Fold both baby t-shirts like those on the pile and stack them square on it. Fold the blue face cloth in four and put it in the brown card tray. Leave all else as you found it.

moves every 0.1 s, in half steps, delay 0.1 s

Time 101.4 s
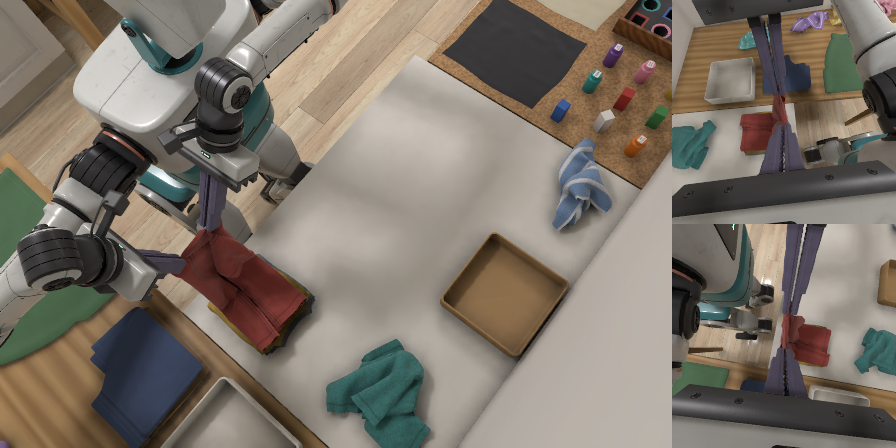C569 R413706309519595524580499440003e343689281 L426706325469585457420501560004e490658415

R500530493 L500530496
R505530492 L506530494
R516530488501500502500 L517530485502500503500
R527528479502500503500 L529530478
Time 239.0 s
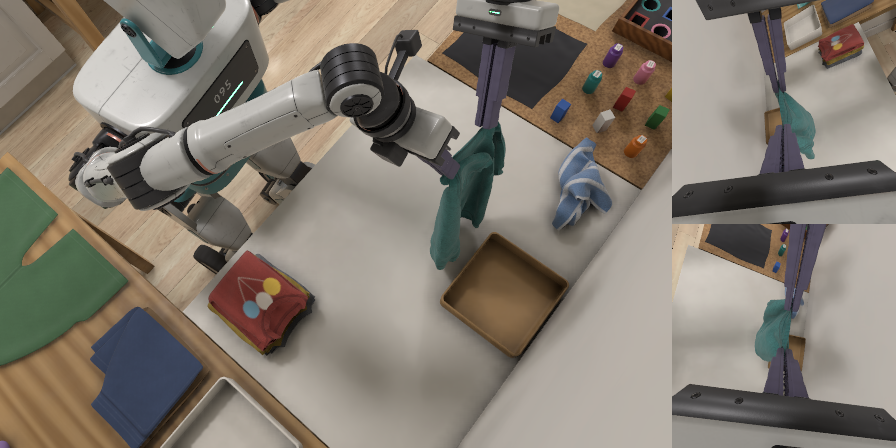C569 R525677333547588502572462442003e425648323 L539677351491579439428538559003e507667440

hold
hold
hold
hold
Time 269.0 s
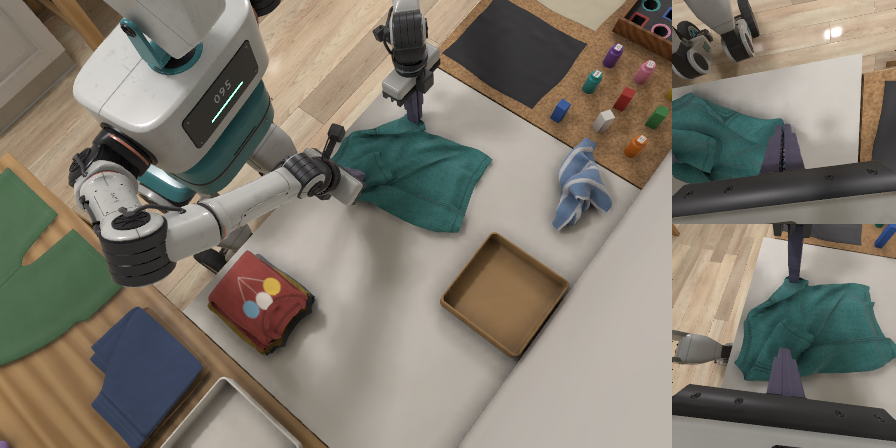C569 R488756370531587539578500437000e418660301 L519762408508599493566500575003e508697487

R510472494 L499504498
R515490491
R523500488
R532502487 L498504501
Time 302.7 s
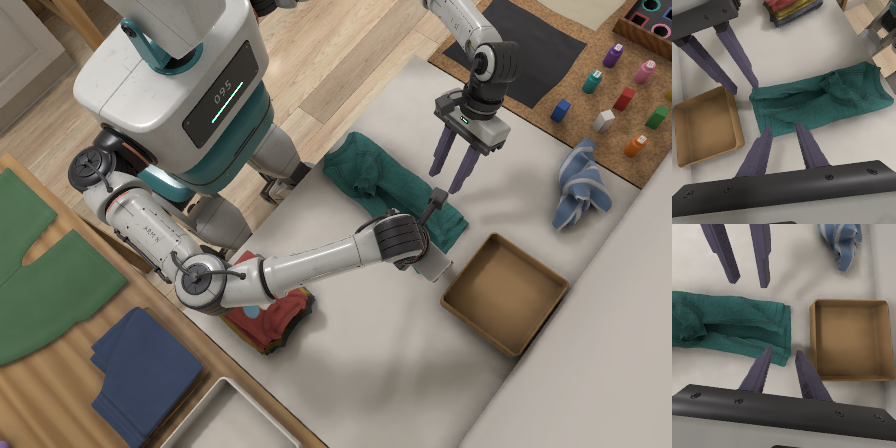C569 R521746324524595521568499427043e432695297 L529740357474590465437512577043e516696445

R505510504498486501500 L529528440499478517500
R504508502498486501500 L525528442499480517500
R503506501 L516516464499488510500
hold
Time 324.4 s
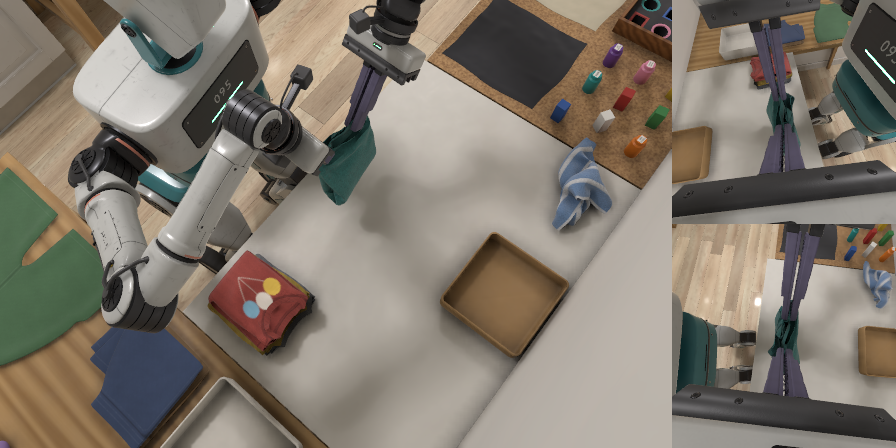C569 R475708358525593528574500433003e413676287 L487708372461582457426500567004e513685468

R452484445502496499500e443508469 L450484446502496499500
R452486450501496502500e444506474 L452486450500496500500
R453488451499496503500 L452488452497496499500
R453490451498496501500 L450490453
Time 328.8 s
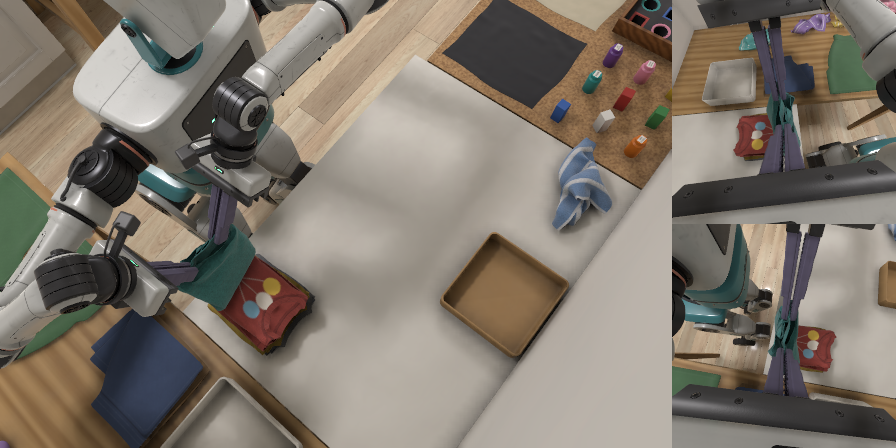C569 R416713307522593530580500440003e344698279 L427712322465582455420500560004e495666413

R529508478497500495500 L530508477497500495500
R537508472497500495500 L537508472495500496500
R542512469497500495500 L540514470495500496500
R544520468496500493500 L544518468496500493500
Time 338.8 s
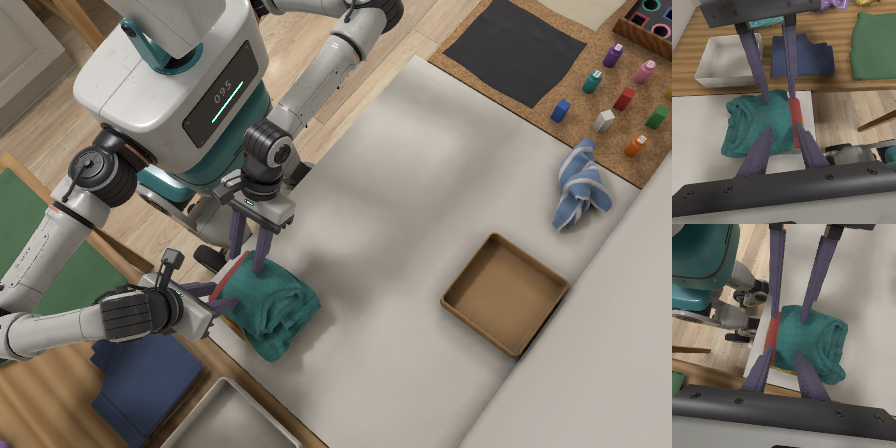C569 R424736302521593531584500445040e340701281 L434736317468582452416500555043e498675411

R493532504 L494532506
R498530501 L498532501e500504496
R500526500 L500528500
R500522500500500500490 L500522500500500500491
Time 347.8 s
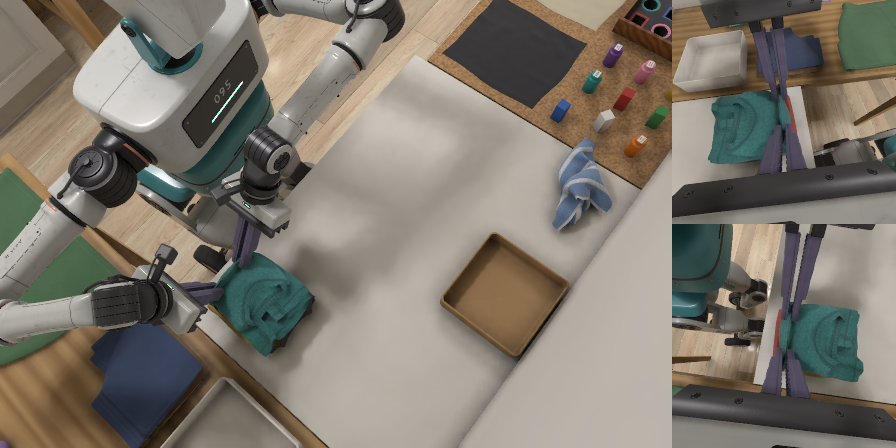C569 R418743306524593529578500437007e330702287 L429743320464582455422500562007e499679410

R495502503501500502517 L495502503502500499517
L497502502
R497500502500500500511 L497502502
R493500507500500500500 L493500507501500502500
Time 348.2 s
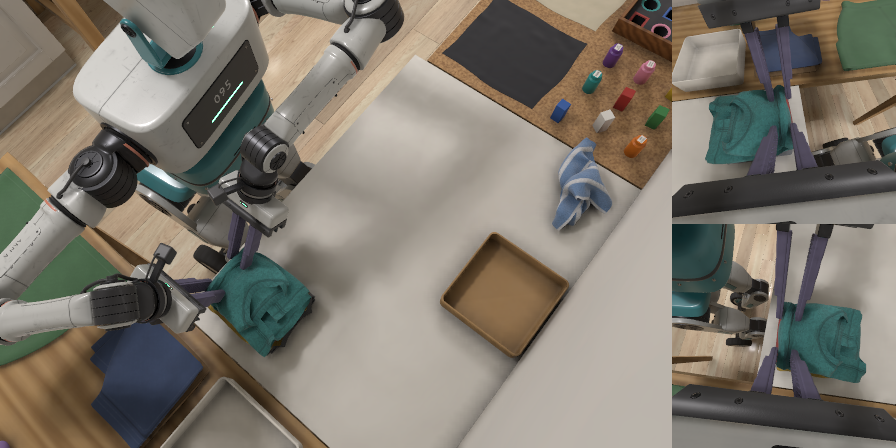C569 R417744307523593530578500437025e329702287 L428743321465582455422500562024e499678409

R487496510502500503500 L487496510502502503500
R486494511 L486492511503502505500
R489488509502500503503 L487490510502500503504
R494474506501500502500 L494474506
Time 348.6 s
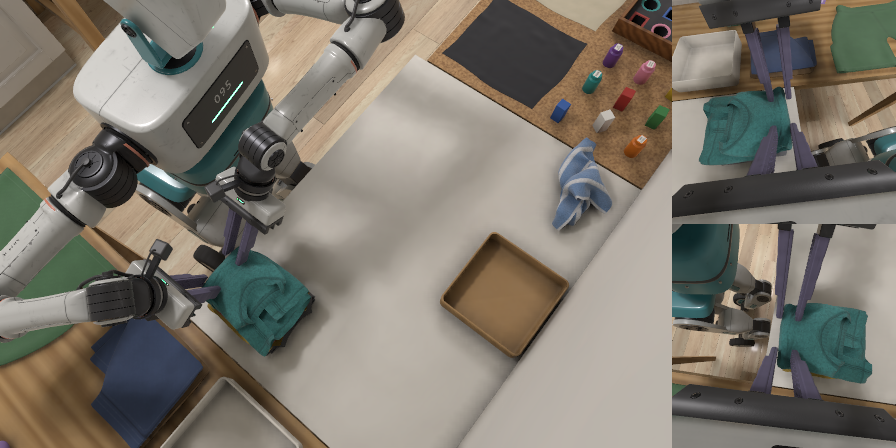C569 R415743309522593530578502437028e328702288 L426742323462582457422497563024e499678410

R503460501499498498500 L502458499499498498506
R507456496498498497500 L507454496498498497500
R512460493498500497504 L510460494497500495500
R517476489498500497500 L517476489496500498500
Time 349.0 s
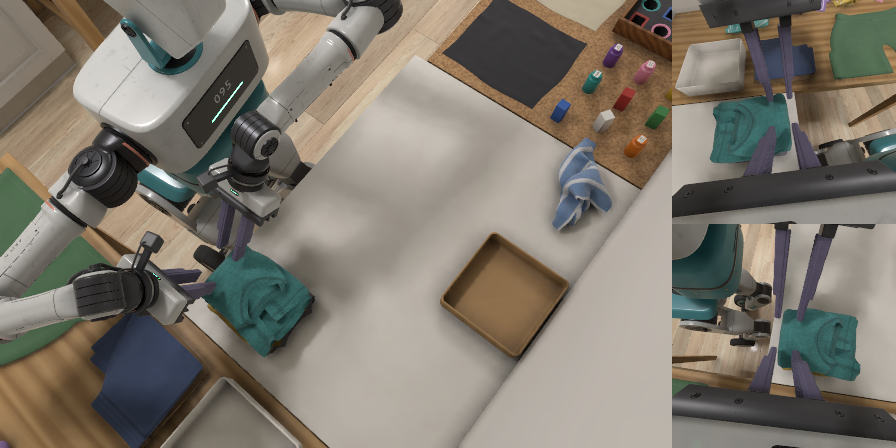C569 R415734309523593530578500438032e330701287 L426733323464582456421499562030e498674411

R523492484498498497500 L523494484497498499503
R530500477 L530500477498498497500
R538502470499498498503 L538500470
R548502463498498497500 L548500463498500497500
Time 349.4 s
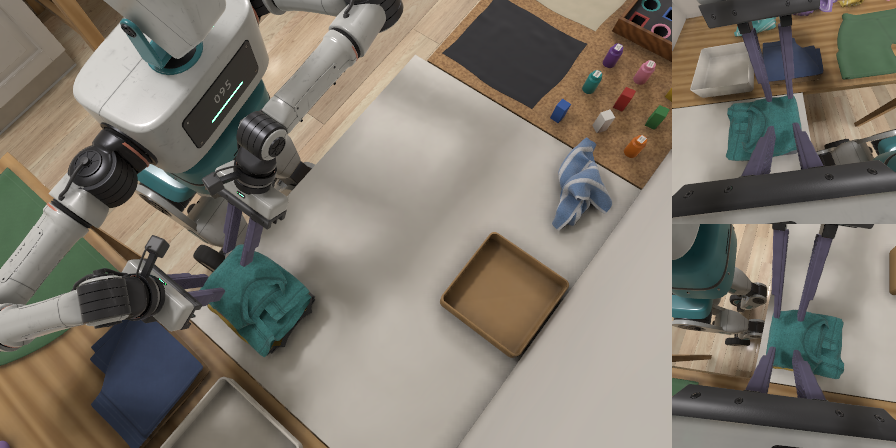C569 R421732304524593529579498439035e335701283 L432731319466582454421502561033e498674411

R556500458 L554500457496498498503
R562500452496500498500 L560502453
R562500452495500496500 L560502453498498497500
R538500470498500497500 L538500470
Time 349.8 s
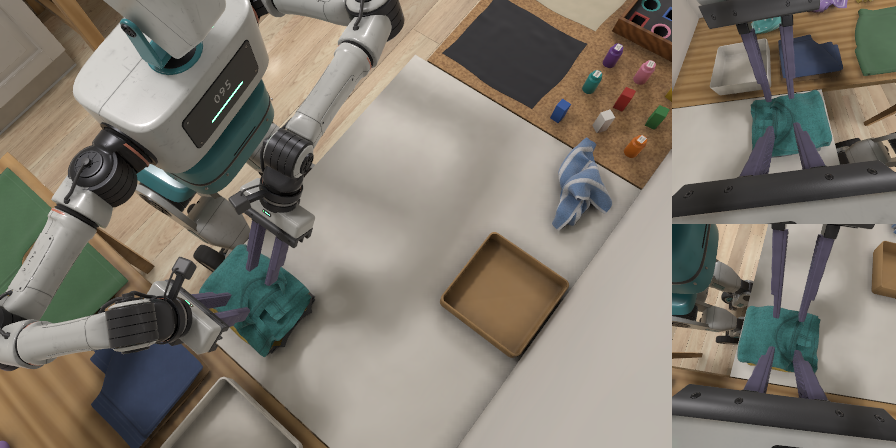C569 R434732295526593527580496440035e346700278 L445732309468582452421504561036e499679409

R513500490 L513498490
hold
hold
R498516497501502502500 L506516501501502502500e503506501
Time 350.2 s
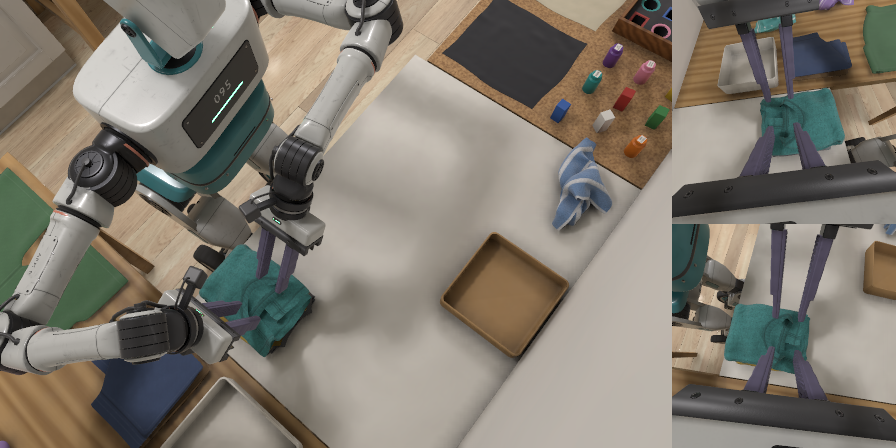C569 R437732292526593527580495440035e350700276 L448732307469582452420505560036e499680408

R497532495503504505500 L509530504503504505500e508518502
R500536496503504505500 L511536503504504507500
R500532496503504505500 L508532502506504506500
R499530498505504504500 L504530502505502504500
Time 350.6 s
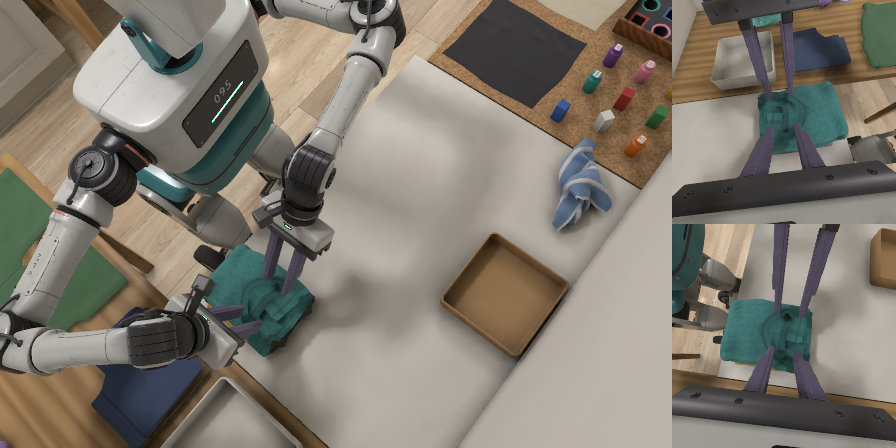C569 R437738291524593528578499438035e350701276 L450738307465582455422501563036e500684408

R499528498505502504500 L501528502503502505500
R498522501504500507500 L501524502503500505500
R500516500503500505494 L500518500505500504492
R498510501 L498508501
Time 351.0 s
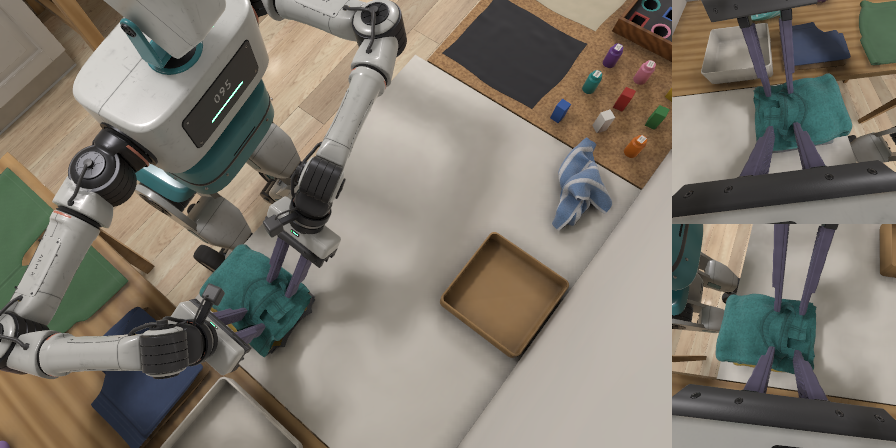C569 R436744291521593531577504437035e350702276 L450743307461582457423496563036e501689407

R497504502500500500486 L497502502500500500490
R496500505 L495500503
R496498505499500498492 L494500506
R495498503 L494500506499500498500
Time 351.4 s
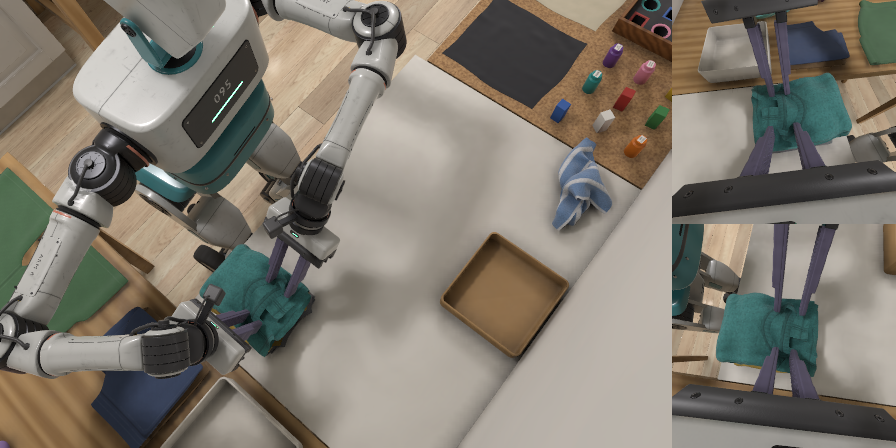C569 R436745292521593532577504437013e350702276 L449744308461582458423495563036e501689407

R495500503499500498496 L495500503
R495500503499500498500 L497500502499500498500
R497500502498500497495 L497500502498500497490
R499498503498500497500 L498500501495500496490
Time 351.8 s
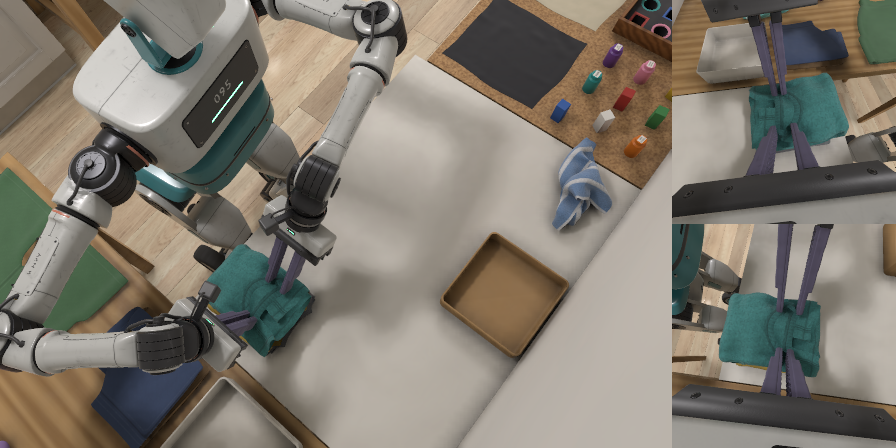C569 R435745292522593531577503437008e348702277 L448744309462582457423497563026e501689408

R498496501496500498500 L498498501496500498492
R502492499496500498500 L502492499498500497492
R505486497497500495500 L503486498498500497492
R506480494 L506478494498500497500
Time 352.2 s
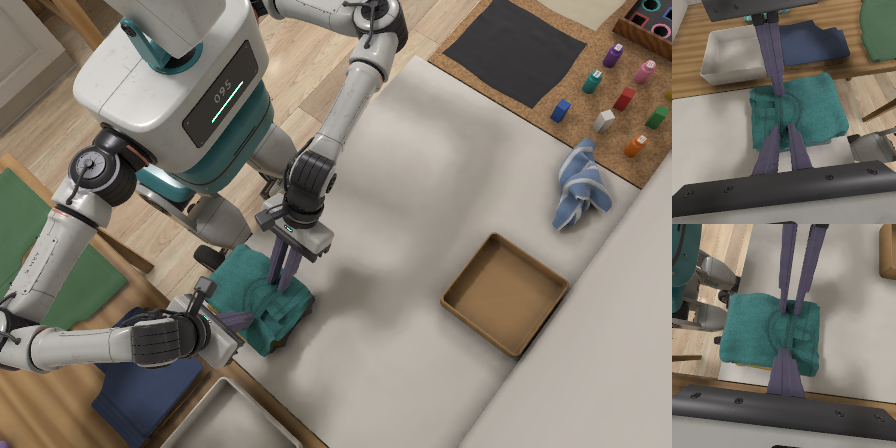C569 R435743292524593528577499437000e346702278 L448743309464582455423501563016e501687408

R507476493498500497500 L507474493498500497500
R507484496 L504484495498500497495
R502494499 L502494499
R500498500
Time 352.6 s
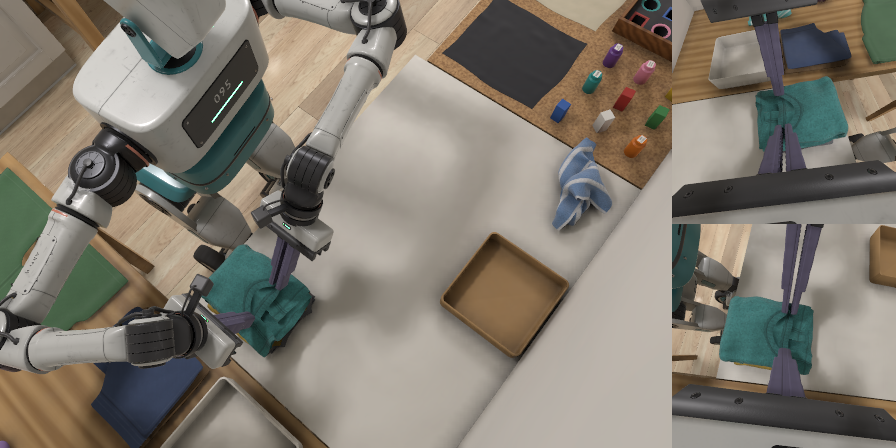C569 R436740291526593527577496437000e347701277 L449739308466582454423504563006e500685408

hold
hold
hold
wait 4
R503502501502500503518
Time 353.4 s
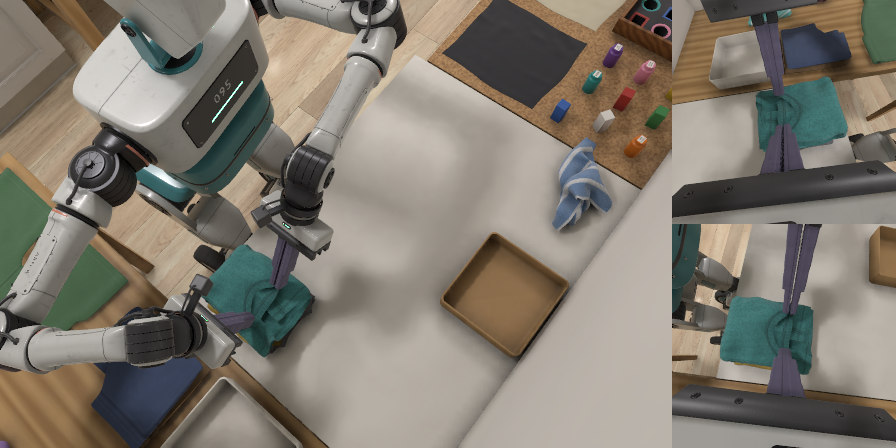C569 R436739291526593527577496437000e347701277 L449739308466582454423504563002e500684409

R506502499505500509536
R506504499508500509500
R503506498507500507500
R500516500503500505500 L500500500
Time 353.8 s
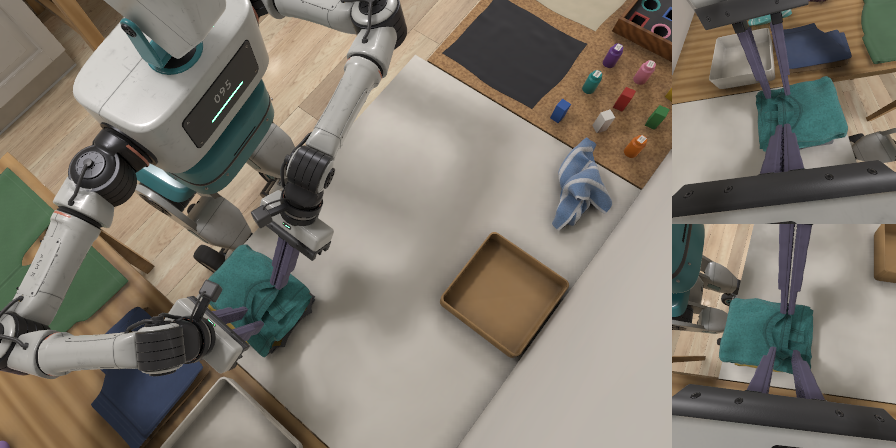C569 R437740291522593531577503437036e351702276 L449739308466582454422504563002e500684409

R500528500
R500532500
R500528500500500500492
R498516501
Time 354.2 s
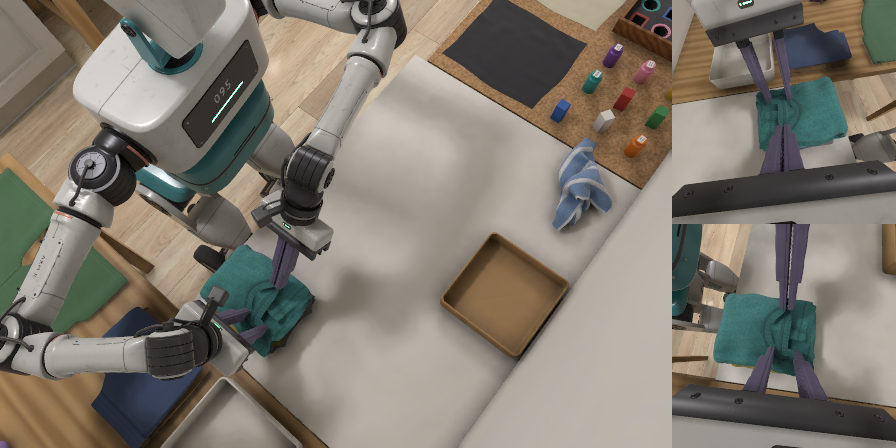C569 R437746291520593532577505437036e352702276 L449739308466582454423504563002e500684409

R497504502500500500490
R495500503500500500492
R495500503500500500490
R496500505500500500493
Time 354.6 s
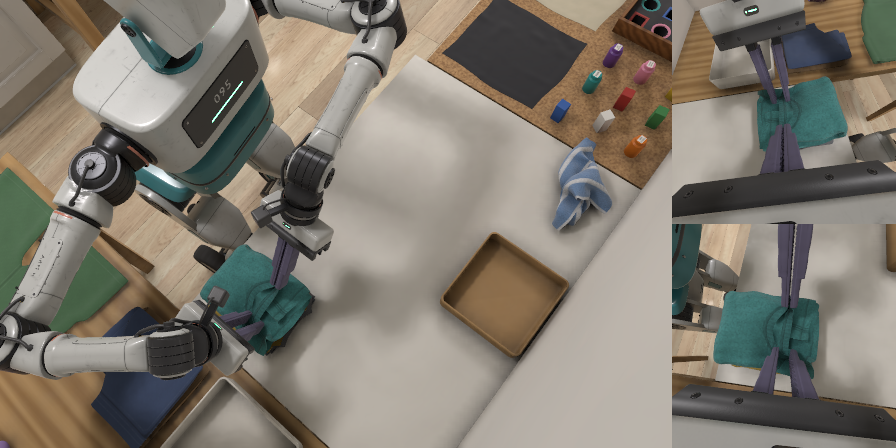C569 R436747292520593532577505437016e351703276 L449739308466582454423504563002e500684409

R496500505500500500492
R495500503498500497500
R497500502497500495495
R498498501497500495500
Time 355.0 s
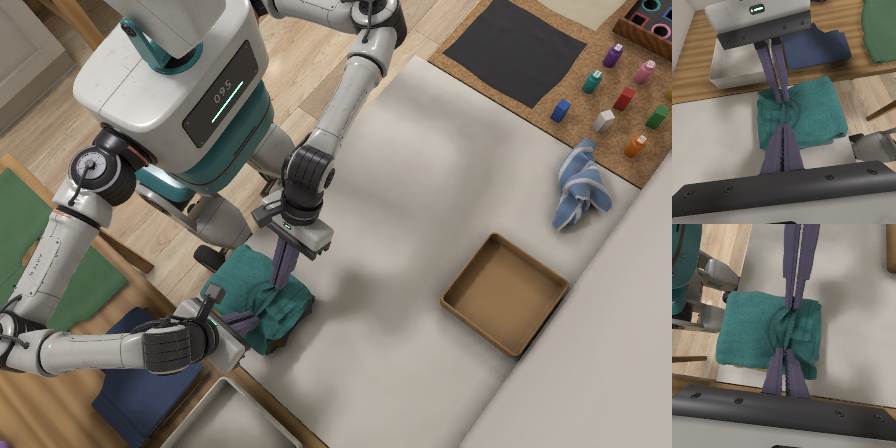C569 R435747292521593531577503437002e349703277 L449739308466582454423504563002e500684409

R501498502497500495500
R502492499495500496500
R502484496495500496500
R506474494
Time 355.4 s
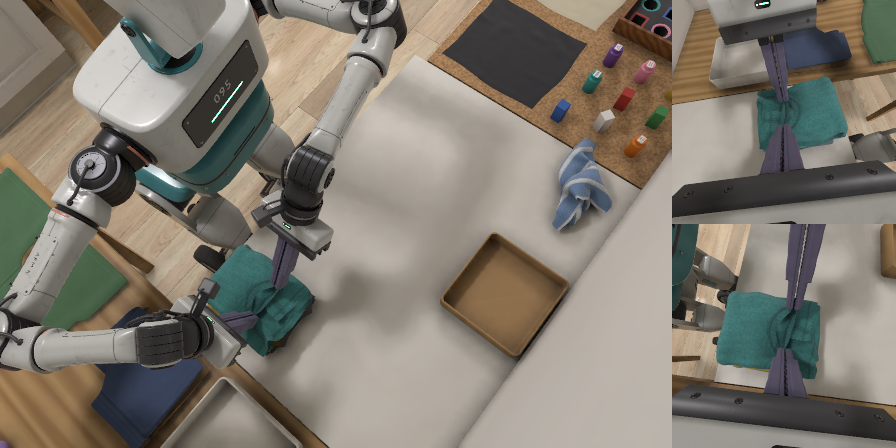C569 R435746293524593528577499437002e347702278 L449739308466582454423504563002e500684409

R507468493498500497500
R507478496
hold
hold
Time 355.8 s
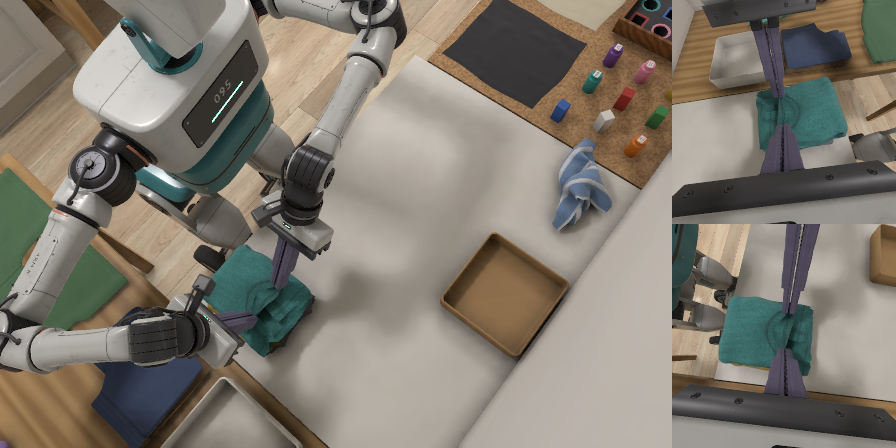C569 R437741291526593527577496437002e348702277 L449739308466582454423504563002e500684409

R500500500
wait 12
R505500497498498497500 L504502495496500498500
R509498492494498494500 L511502491494498494500
R511498491493498493500 L513504490494498494500
R513498490495498491500 L511504491496498493500
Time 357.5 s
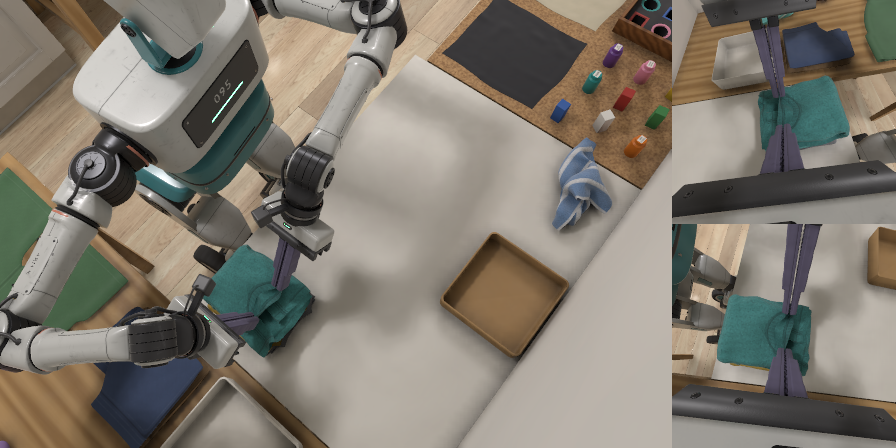C569 R438740291528593525578494437002e348702277 L450739307468582452422507563002e501684409

R511502491496498493500 L511506491495498491500
R509504492494498494500 L509506492493498493500
R509508492493498493500 L509508492494498494500
R509510492495500491500 L510508494496500493500
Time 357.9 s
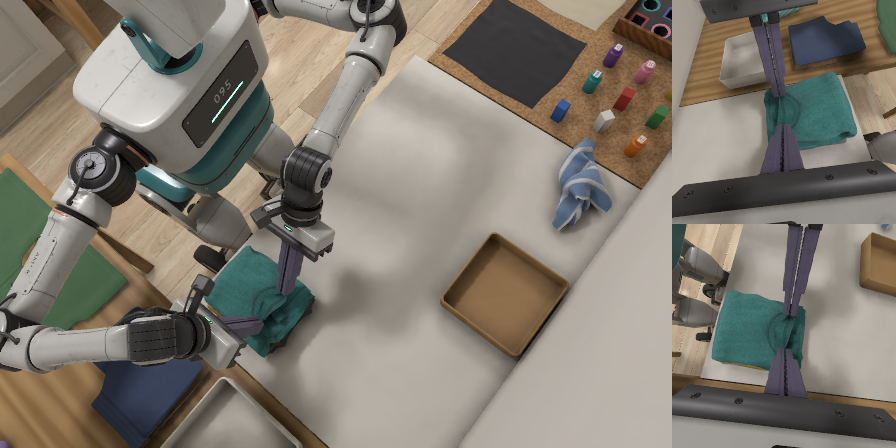C569 R440741289532592522578487439002e347702278 L453740305473581448422513561002e500683409

R506506494497500495500 L504504495497500495500
hold
hold
hold
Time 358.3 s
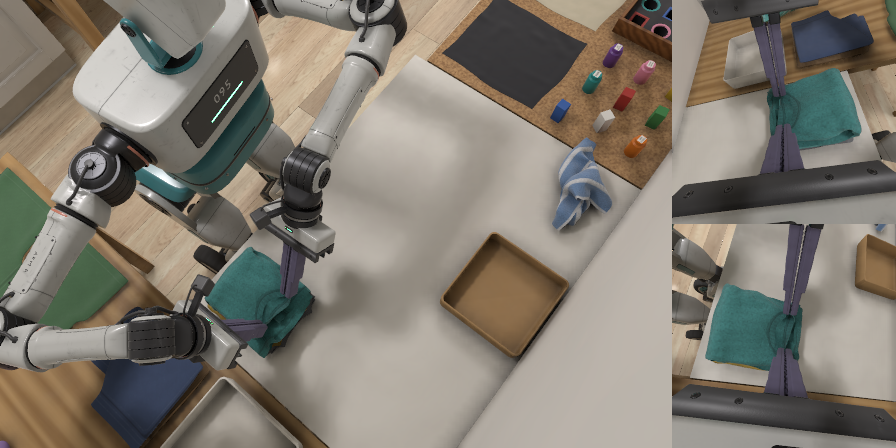C569 R441742288536591520578483440002e345702278 L454741304476581446422517560002e500683409

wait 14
R500502500 L500502500
R503504498 L503504498
R507508496500500500510 L507508496500500500510
R505506497500500500508 L505506497500500500507
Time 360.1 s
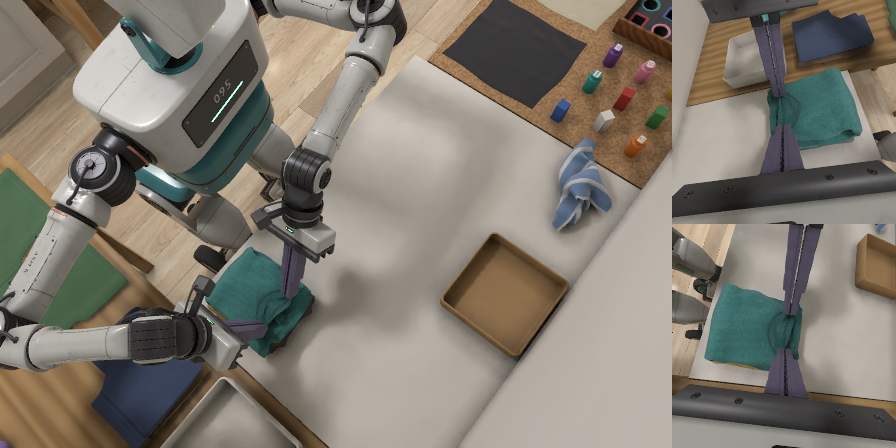C569 R442742287536591520578482440002e346702278 L454742304476581446422517560002e500683409

R503502498500500500516 L503502498500500500516
R503500498 L502500496
R502500496500500500507 L504500495
R507500493 L509500492
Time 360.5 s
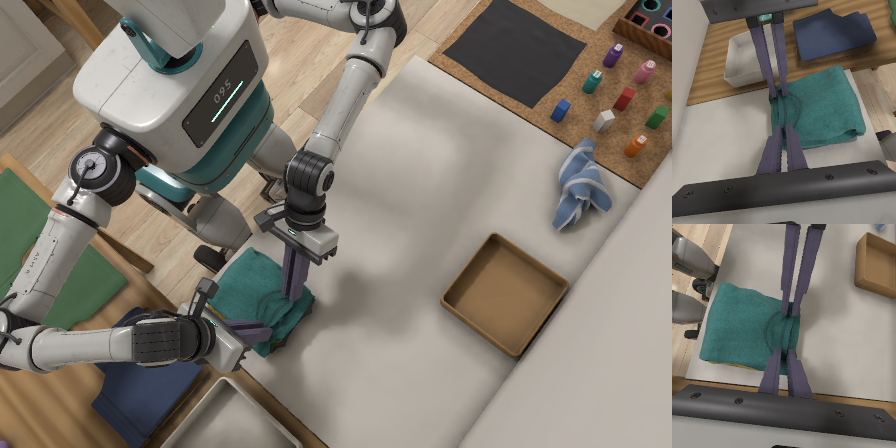C569 R443743287536591520578483440017e347702278 L455742303476581446422517560009e500684409

R514500489 L514500489500500500511
R520500483 L519500486
R520496483e521494492 L521496485e498506497
R516472488502500503500 L516472488502500503500e494496494
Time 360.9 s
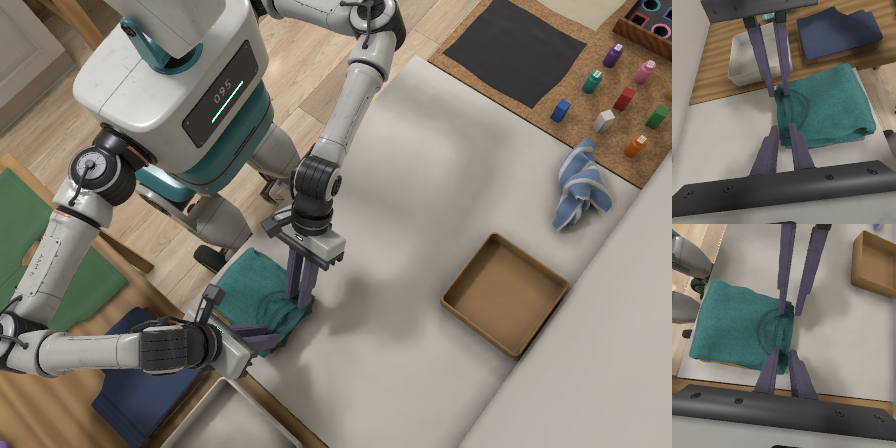C569 R446743284535591520578483440019e350703276 L459742300476581446422517561020e500685408

R513448494503500505508 L510448494503500505507
R506444501503500505500 L504442500505498504500
R500448504503500505514 L500448504505498504507
R495454510505500504500 L495454510503500505500
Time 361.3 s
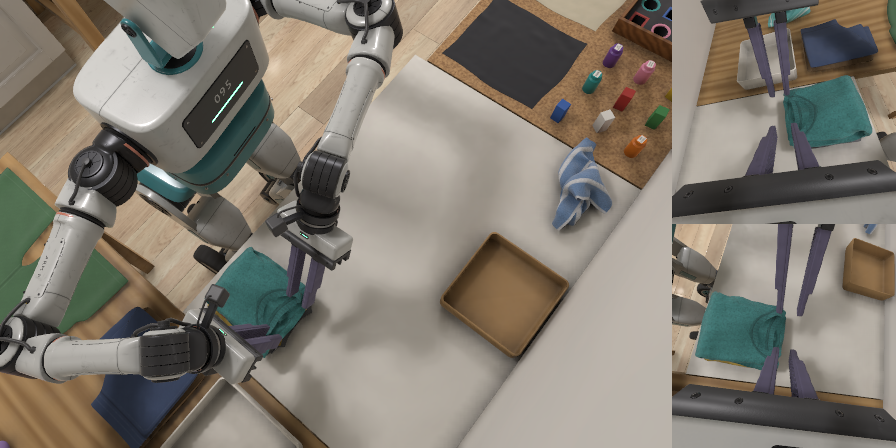C569 R448733283532592522579487439019e357700274 L460732299474581448421513560034e498683406

R491458515505500504521 L491458515503500505506
R485462521503498505500 L485462521503500505500
R483468522503498505500 L481468523503500505500
R491482515 L488482515
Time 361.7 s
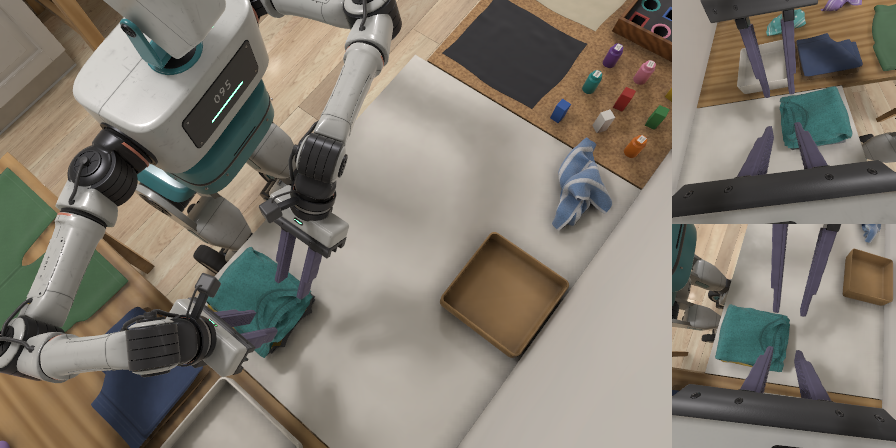C569 R446724287529592525579492440040e360698274 L458723303470582450421508561040e498679408

R496496505
L500502500
R500500500
R502498499 L498500501499500503503
R507490496 L487500501492500510500
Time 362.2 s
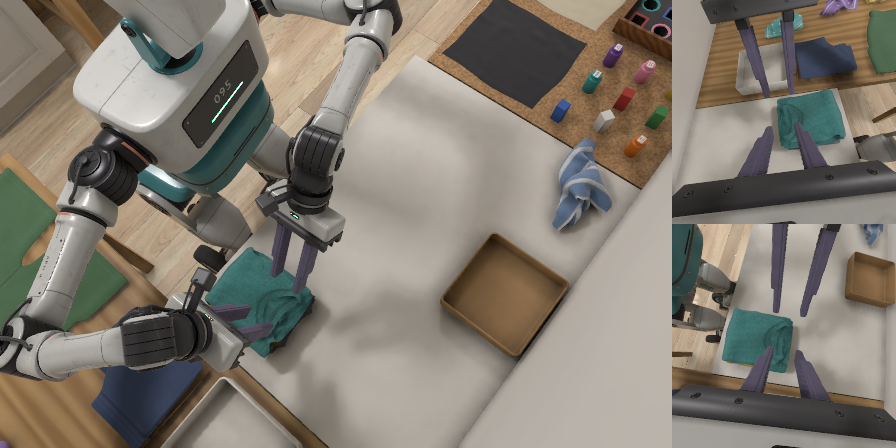C569 R445722288528592526579493440040e361697274 L457722304470582451421507561040e498678409

R510482494 L472500501484500517505
R512478493 L466500502481500519500
R513478490 L465500500480500522504
R514480489 L464500499480502522500
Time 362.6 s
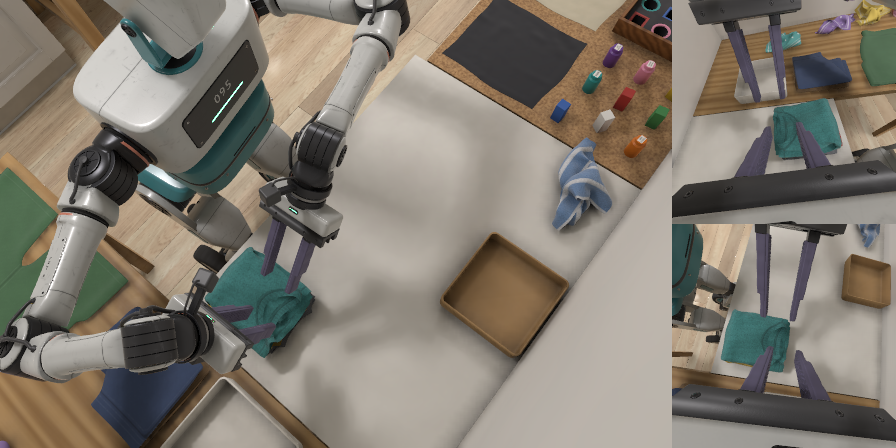C569 R446720287528592526580493440040e364696273 L453722304463575445420505560045e503682413

R514482489 L464502499480502522503
R513482490 L461502498480502522500
R513484490 L463502497479502520500
R515486493497500502500 L464504494477500519500
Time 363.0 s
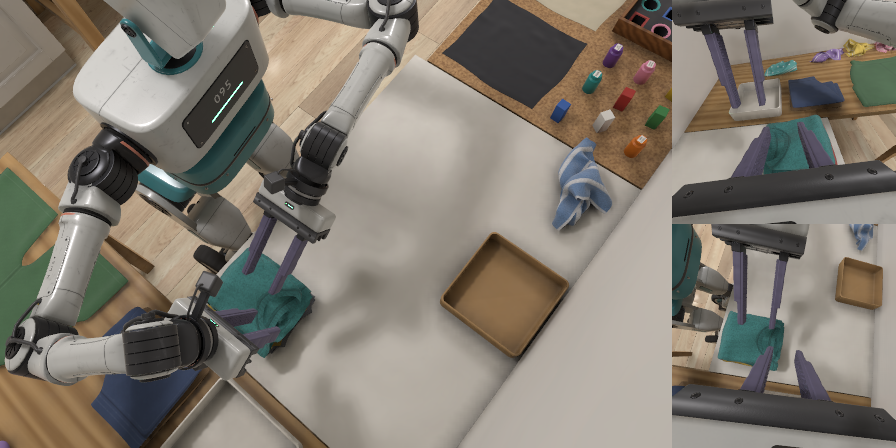C569 R449715285528592526580493440040e368694273 L445722304452559435420501560050e507692417

R517486494496502505500 L464508494477500519500
R520486497494502506500 L462510495477500519500
R522488501493500504500 L463514493478500518500e502546503
R524490504493500504500 L461518494476500517500e496542493
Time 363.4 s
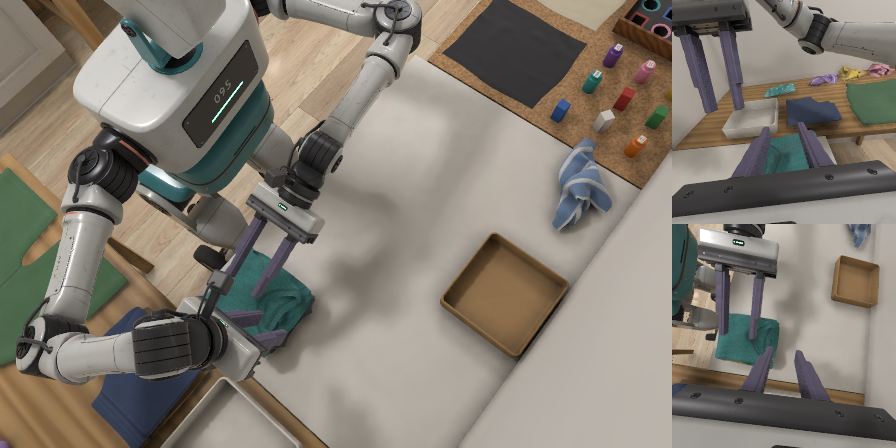C569 R453711283525594523579493439040e375692273 L436724303444536426420500560050e509702419

R526490505493500504500e528474506 L460522492476500517497e493550493
R529490505493500504500e521462508 L460522489477500519500e488568488
R526490508493500504500e521466508 L460520492478502518497e479574489
R515498505e515482505 L476516496487500510500e487552494
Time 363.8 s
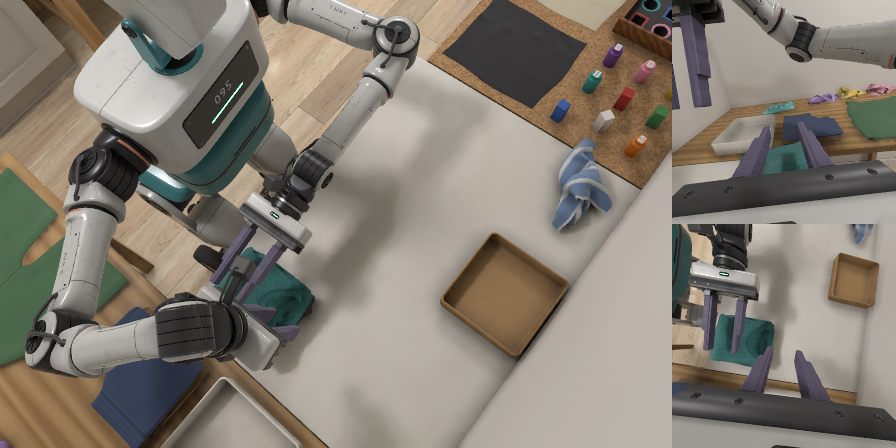C569 R459709284522596518580493440040e381686274 L427728301440514421420500560047e508714418

Le494520499
hold
R500500500 L500500500
hold
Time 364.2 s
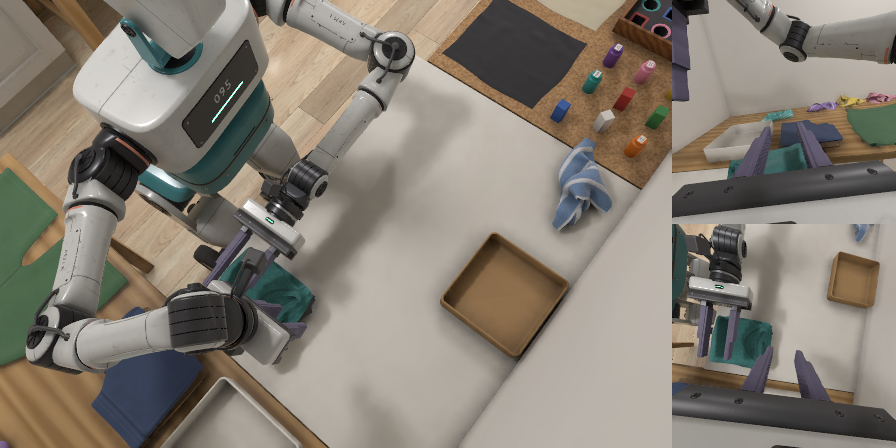C569 R461708285521596517580493440040e383684275 L424730301440507420420500560047e506721417

hold
L497522495500500500497e502468487
L496544493500500500495e499434472
L502546492e494454475
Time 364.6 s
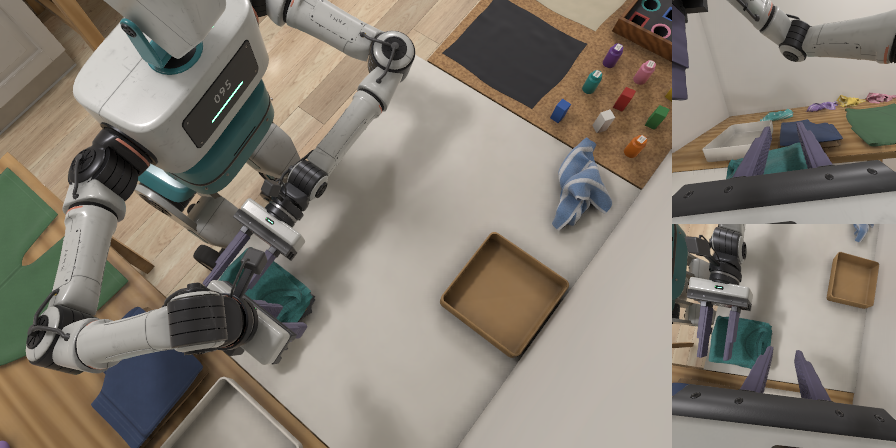C569 R461708285521596517580493440040e383684275 L424730301440507421420500561047e506718416

L502540496e493494488
L502534499e494510494
L500532500
L499526498
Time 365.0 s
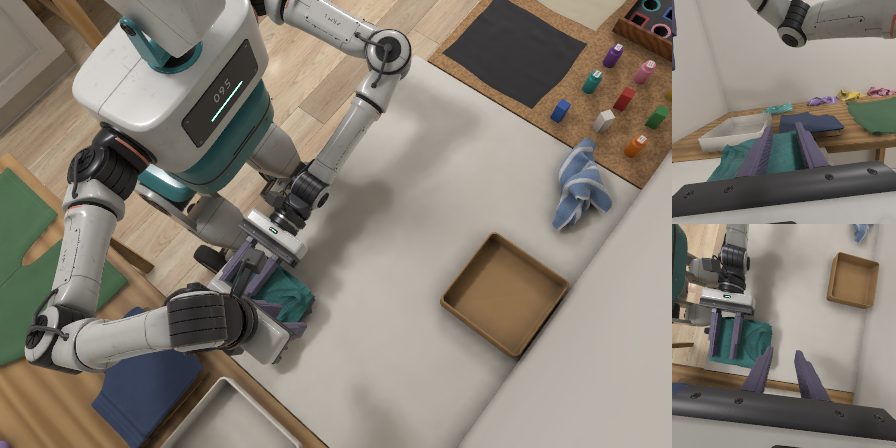C569 R461708285521596517580493440040e383684275 L423740299440507420420500560042e505714412

L500524500
L500522500
L502520499
hold
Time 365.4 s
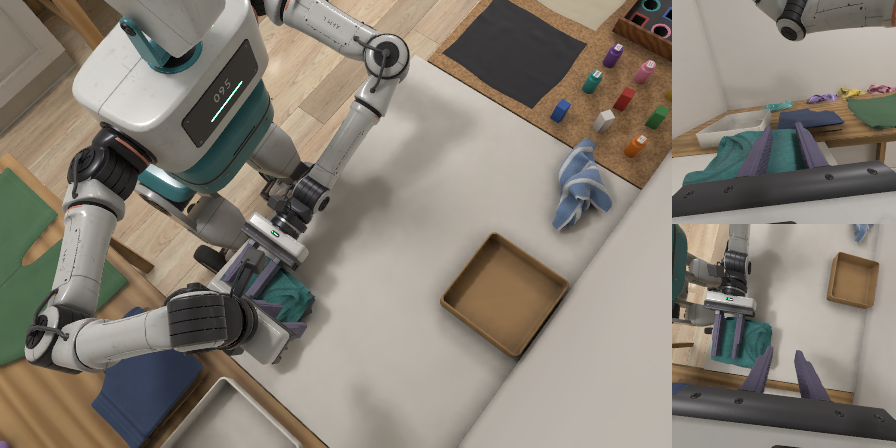C569 R461708285521596517580493440040e383684275 L423744299440506420420500560042e504715412

hold
hold
hold
L501492502
L501472502
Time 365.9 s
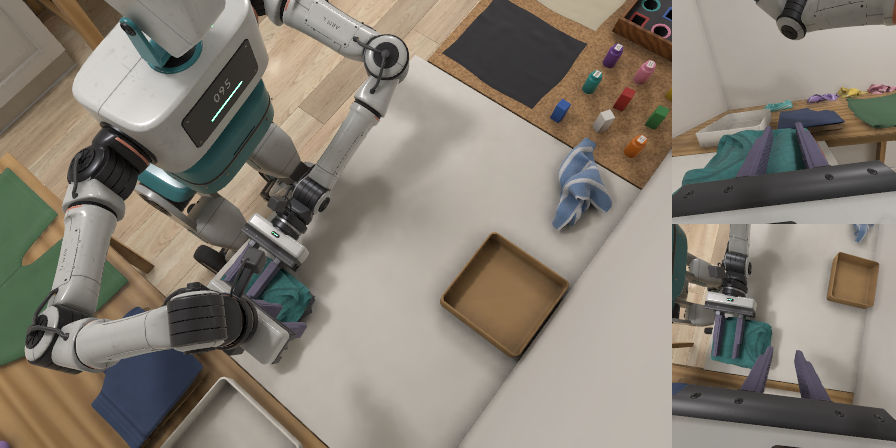C569 R461708285521596517580493440040e383684275 L423745299440506420420500560042e504715411

L503462501
L501456502
L501456502
L503460501502500499500
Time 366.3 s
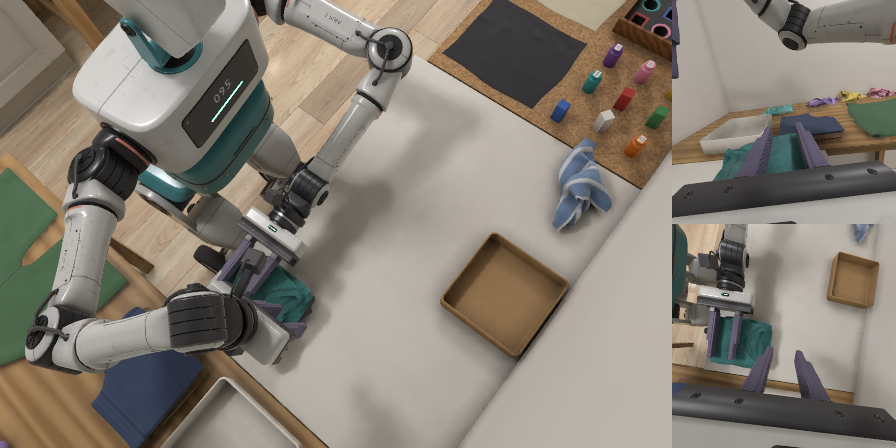C569 R461709285521596517580493440040e383684275 L423737299440507420420500560042e505713413

Re498500501 L508462505509500492500e508446505
Re498500501 L515462509518500487500e509410506
L525466517521500485500e511422517
L537468522522500482500e514458531
